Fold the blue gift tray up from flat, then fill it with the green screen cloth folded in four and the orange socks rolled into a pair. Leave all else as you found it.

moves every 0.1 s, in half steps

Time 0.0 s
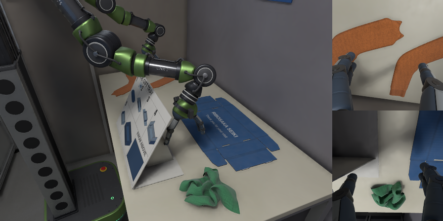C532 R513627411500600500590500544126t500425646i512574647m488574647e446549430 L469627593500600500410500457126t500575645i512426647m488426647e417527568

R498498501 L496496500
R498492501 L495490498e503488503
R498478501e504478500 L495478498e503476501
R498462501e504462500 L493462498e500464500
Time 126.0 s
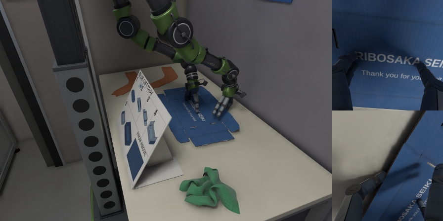C532 R571652489487598485434480427091t500491642i512597634m488601630e506542451 L531652509500600501526501404125t500572645i512430646m488429647e452552533

Li500503502
Rt500503499
L496512501
Lt500500501
Lt500501500i500503501
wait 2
R498494500 Li500502501m500502500
R496492499
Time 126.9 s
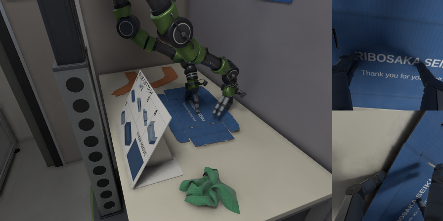C532 R572652489487598485434480427091t500491643i512596635m488601630e506542451 L531652509500600501526501404125t500572646i512430647m488429647e452552533

R494486499
R492482498
R488478498
R486478497
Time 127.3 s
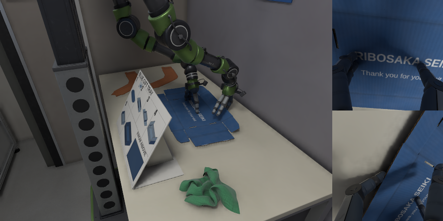C532 R571650489487598485434480427092t500490643i512596635m488601630e503544450 L531652509500600501526501404125t500571646i512430647m488430646e452552533

R484478497 Li500502501
R482478496
R480480496 Lm500501501
R478480495 Li500501501
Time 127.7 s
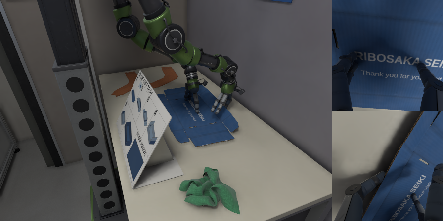C532 R569647488487598485434480427092t500489643i512596635m488601630e499546447 L531652509500600501526501404125t500571646i512430647m488430646e452552533

R478482495
R477484495
R477488495
R477488495
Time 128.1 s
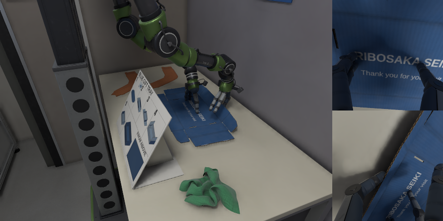C532 R566645488487598485434481427092t500489643i512596635m488601630e494548445 L531652509500600501526501404125t500571646i512430647m488429647e452552533

R475492495
R473492494 Li500501500
R473494494 Lt500501499
R473496494
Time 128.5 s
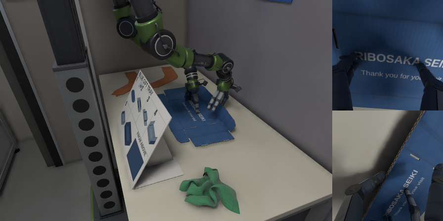C532 R564643487487598486434481427092t500489643i512596635m488601630e490550443 L531652509500600501526501404125t500571646i512430647m488429647e452552533

R473498492
R473500492
R471502492
R473504492 Lt500501500
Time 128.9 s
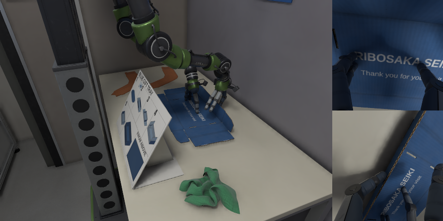C532 R561642486488598486434481427092t500490643i512596635m488601630e487551442 L531652509500600501526501404125t500572645i512430647m488429647e452552533

R471504492
R473504492
R473504492
R475506493
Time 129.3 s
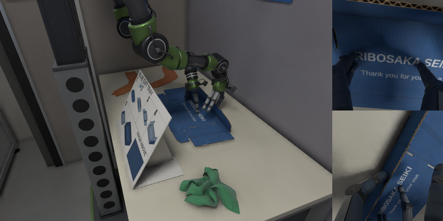C532 R558642486487598486434481427091t500490642i512596635m488601630e484552440 L531652509500600501526501404125t500572645i512430647m488429647e452552533

R479506493
R483506494 Lt500501501
hold
Lm500501500
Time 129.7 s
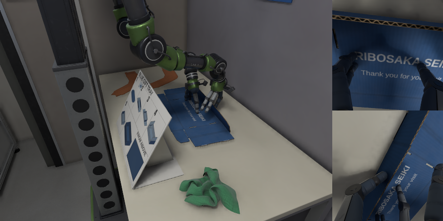C532 R556643485487598486434481427091t500491642i512596635m488601630e483552439 L531652509500600501526501404125t500572646i512430647m488430647e452552533

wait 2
R495502497
R497502497 Lt500501499
R502502500
R508502502
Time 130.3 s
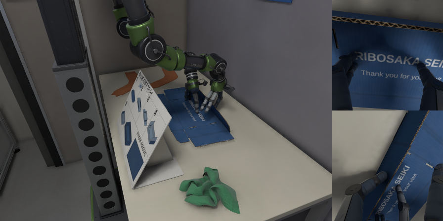C532 R556643485487598486434481427091t500491642i512596635m488601630e483552440 L531652509500600501526501404125t500572646i512430647m488430646e452552533

R514502503
R518502504
R518504504 L496514501
R518504502
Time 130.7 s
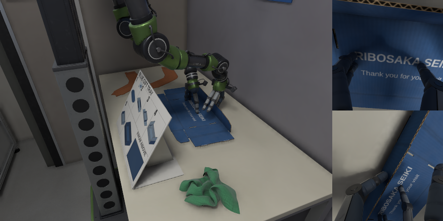C532 R559643486487598486434481427089t500492642i512596634m488601630e486551441 L531652509500600501526501404125t500572645i512430647m488429646e452552533

R518506502
R516508501
R512508502
R510506502
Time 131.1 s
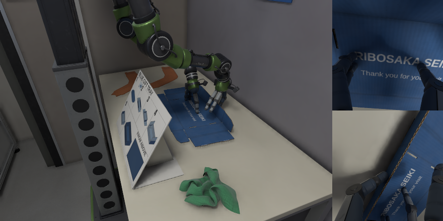C532 R562643487487598485434480427089t500492642i512597634m488601630e489550443 L531652509500600501526501404126t500572646i512430646m488429646e452552533

Li500500501
Lm500502501
hold
Li500501500
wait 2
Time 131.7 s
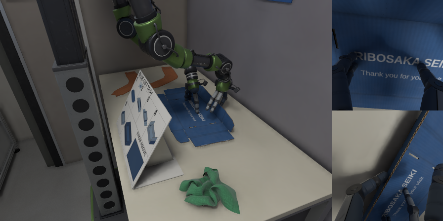C532 R562644487487598485434480427089t500492642i512597634m488601630e490550443 L531652509500600501526501404126t500572645i512429647m488429647e452552533

R496500499
R494498499
R489496496
R485494495
R479494493
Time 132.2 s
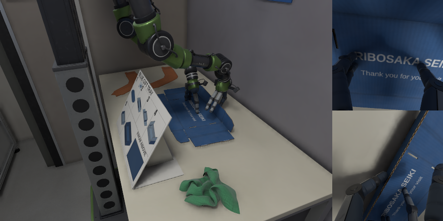C532 R562643487487598485434480427090t500491642i512597634m488601630e489550443 L531652509500600501526501404126t500572645i512429646m488429646e453552533

R477494495
R477496495
R475496495 Lm500502501
R475498495
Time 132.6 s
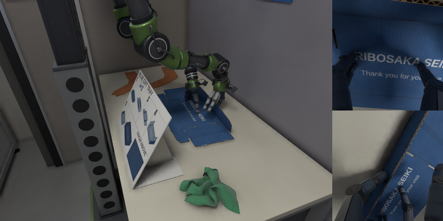C532 R559643486487598485434480427091t500490643i512597634m488601630e486551441 L531652509500600501526501404126t500572645i512429646m488429646e453552533

R475498495
R473500494
R473502494
R473504494
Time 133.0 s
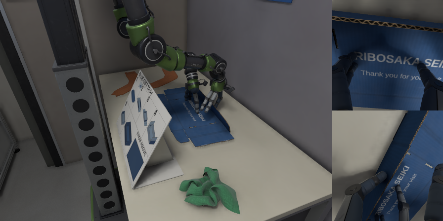C532 R555643485487598485434481427092t500489643i512597634m488601630e482552439 L531652509500600501526501404126t500572645i512429646m488429647e453552533

R473506494 Li500502501
R473510494
R473512494
R473514492
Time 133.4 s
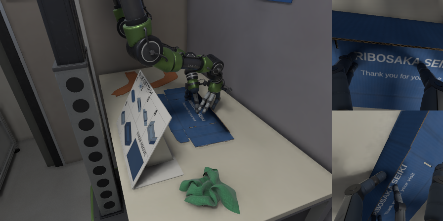C532 R553643484488598485434481427093t500489643i512597634m488601630e480553438 L531652509500600501526501404126t500572645i512429647m488429647e453552533

R473514492
R475516493
R477516493
R478518495
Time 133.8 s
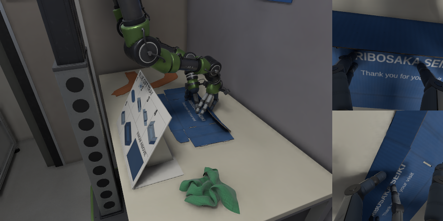C532 R550645484488598486434482427093t500488643i512597634m488601630e478553437 L531652509500600501526501403126t500572645i512429647m488429647e453552533

R478518495
hold
Lm500503501
Lt500499500
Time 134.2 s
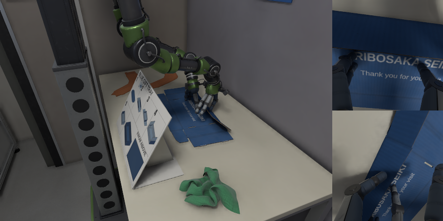C532 R550645484489598486434482427092t500490642i512597634m488601630e478553437 L531652509500600501526501403126t500572645i512429647m488429646e453552533

Li500503501
L497512503
hold
Lm500504502
Lt500499501
hold
Li500503501
Lm500504501
hold
Lt500498501
Li500503501
hold
R485512495
R487508495
R493504496 Lt500497501
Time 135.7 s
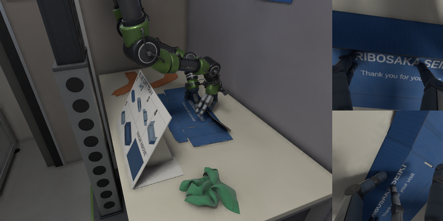C532 R550645484489598486434482427092t500490642i512597634m488601630e477553437 L531652509500600501526501403126t500572645i512429647m488429647e453552533

R498498498
R504494501
R512492502 Lm500504501
R518490504
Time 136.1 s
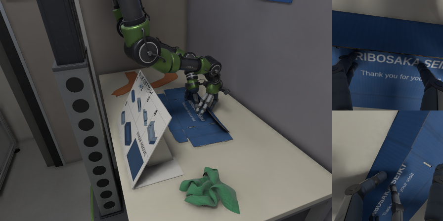C532 R551644484487598486434481427092t500490642i512597634m488601630e478553437 L531652509500600501526501403126t500572645i512429647m488429647e453552533

R522490505
R523492505
R525494505
R527496506 L498514502t500496501
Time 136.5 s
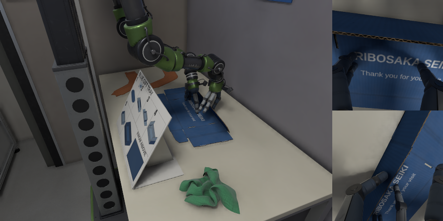C532 R554643485487598485434480427090t500492642i512598634m488601630e482552439 L531652509500600501526501403126t500572645i512429646m488429646e453552533

R527498506 Lt500496502
R527500508
R527502508 Lm500505502
R527506508
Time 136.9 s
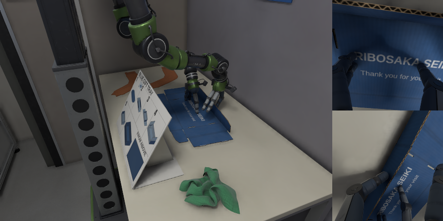C532 R558642486487598485434480427089t500493641i512598634m488601630e486551441 L531652509500600501526501403126t500572646i512429646m488429646e453552533

R525508507
R519508506 Li500504502
R514506503
Lt500496501m500506502
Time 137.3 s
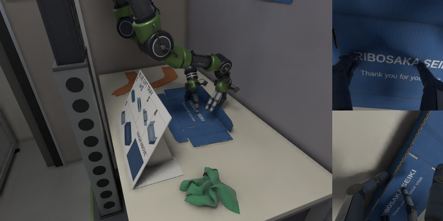C532 R562644487487598485435480427089t500493641i512598634m488601630e490550443 L531652509500600501526501403126t500572646i512429647m488429646e453552533

Ri500503497
Ri500504496
Ri500505496 L497512503
Ri500506495 Li500505501
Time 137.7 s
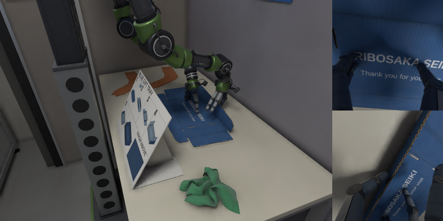C532 R562644487487598485434480427089t500493641i512599633m488601630e490550443 L531652509500600501526501403126t500572645i512429647m488429646e453552533

L497514503
R500500502i500503497 Lm500506502
hold
R500496502t500474504i500463517m500465516 L498512502
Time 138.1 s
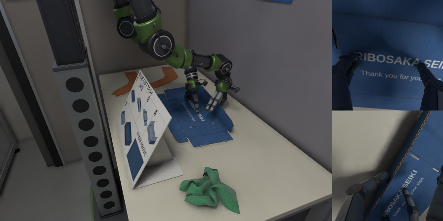C532 R562644487487598485434480427090t500493641i512601630m488600631e490550443 L531652509500600501526501403126t500572645i512429646m488429647e453552533

R500486500i500460517m500461516 L498510502
R500470500500498500500m500467512 L498504502i500505502
R498454500500494500500i500481503m500481503 L498496502
R496448501500484500500i500486501m500486501 L496490501m500506502
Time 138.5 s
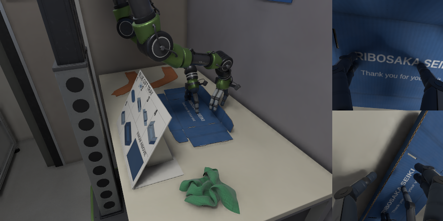C532 R563640487487598485436480426075t500468645i512561646m488560646e489550442 L531652509500600501526501403124t500571646i512431647m488431647e452552533

R495452503500472498500i500487500m500487500 L496482501
R493462505502462498500i500488500m500488500 L492480500i500502501
R491470506502454498500i500488500m500488500 L490478500t500501499i500498499m500498499
R491474506502452498500i500488500m500487500 L486480499500500498500t500503499i500496499m500495499
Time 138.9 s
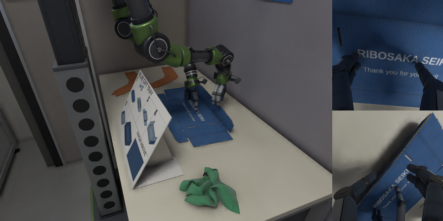C532 R562634487490598484449481416063t500468645i512548646m488547646e486551441 L530649509500600501526501404118t500568647i512433648m488435648e449553533

R492476507502452498500i500488500m500488500 L486484499m500495498
R492480507502452500500i500488500m500488500 L482488498501500496500
R492484507502452500500t500503500i500499500m500499500 L480490498501500494500i500499499
R493488505502452500500t500506499i500498500m500498500 L478492497
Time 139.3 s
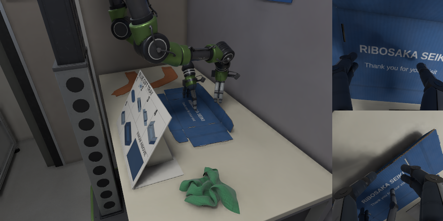C532 R561631489496598483475482405050t500469645i512536647m488535646e485551440 L528647509502600501526500404125t500571646i512430647m488430646e445553533

R493492505502452500500t500500501 L474496499501502494500
R493496503502452500500t500502500i500495500m500495500 L472496498501502494500
R493496505502452500500t500497500i500497500m500497500 L470498498501502494500
R493498503502452500500t500498500i500496500m500496500 L470498498501500494500
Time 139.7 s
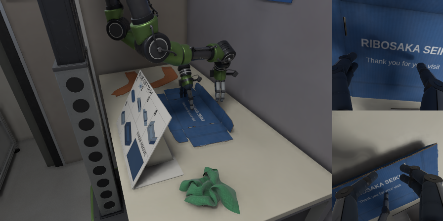C532 R560630489500599483500483401046t500470645i512533647m488533647e486551441 L524646508505600501525500403125t500571646i512430646m488430646e439554534

R493496505500452500500m500498500 L472498498501500494500
R493498503500452500500 L472498498501500494500
R493496505500452500500 L470498498501500494500
R493498503502452500500 L470500498501500494500
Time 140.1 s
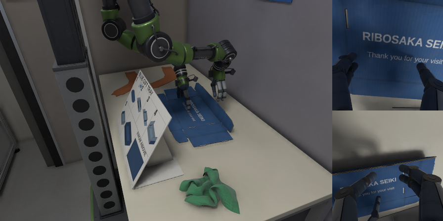C532 R560630490505599484526483405046t500468646i512531647m488531647e488551441 L519646508508600502525500403125t500571646i512430646m488430646e433554535

R493496503502452500500 L470500498501500494500
R493498503502452500500 L472500498501502494500
R493496503500452500500 L470498496501502494500
R493498503500452502500 L470498496
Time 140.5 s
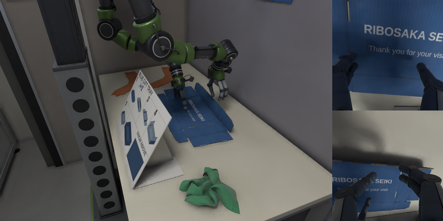C532 R559629490509599486549484415046t500468646i512531647m488531647e489550442 L515646508511599503525500403125t500571646i512430646m488430646e428554536

R493498503500452502500 L470498496501500494500
R494502501500452502500 L470498498501500494500
R494502501502452502500 L472498498501500494500
R496502501502452500500 L472498498501500494500
